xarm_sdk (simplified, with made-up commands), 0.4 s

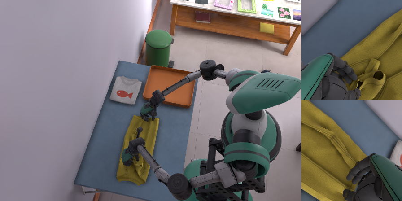R 512 -168 48, -31 -1 -95, 95 8 -31, 18, tips 15 30 124, 21 63 125, 4 63 125, -13 64 122, -27 65 109. L 539 117 58, -40 0 -92, -92 -1 40, 18, tips 15 -30 125, 21 -63 125, 4 -64 125, -12 -64 122, -28 -66 109. Base. Camera 347 862 1705, 9 -57 -81, -98 -21 4
right.set_servo_cartesian([512.3, -168.1, 48.1, -162.2, -1.1, 94.7])
right.set_gripper_position(161)
right.move_thumb(15.1, 30.1, 124.4)
right.move_index(21.3, 63.2, 125.2)
right.move_middle(4.1, 63.3, 125.5)
right.move_ring(-12.6, 64.1, 121.7)
right.move_little(-27.5, 65.4, 108.9)
left.set_servo_cartesian([539.4, 117.4, 57.5, 156.2, 0.1, -89.3])
left.set_gripper_position(162)
left.move_thumb(15.1, -30.1, 124.9)
left.move_index(21.2, -62.9, 125.0)
left.move_middle(4.2, -63.9, 125.5)
left.move_ring(-12.4, -63.6, 121.8)
left.move_little(-28.0, -65.8, 109.3)
base.move(0.0, 0.0, 0.0)

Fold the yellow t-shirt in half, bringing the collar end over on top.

right.set_servo_cartesian([521.2, -155.9, 63.3, -165.5, -1.2, 98.8])
right.set_gripper_position(163)
right.move_thumb(15.3, 29.4, 124.3)
right.move_index(21.1, 64.0, 125.9)
right.move_middle(4.2, 63.4, 125.5)
right.move_ring(-12.6, 64.3, 121.7)
right.move_little(-27.4, 65.5, 108.9)
left.set_servo_cartesian([508.7, 119.3, 52.5, 156.0, 0.1, -89.3])
left.move_thumb(15.1, -30.2, 124.9)
left.move_index(21.2, -63.0, 125.0)
left.move_middle(4.3, -63.6, 124.6)
left.move_ring(-12.4, -63.6, 121.7)
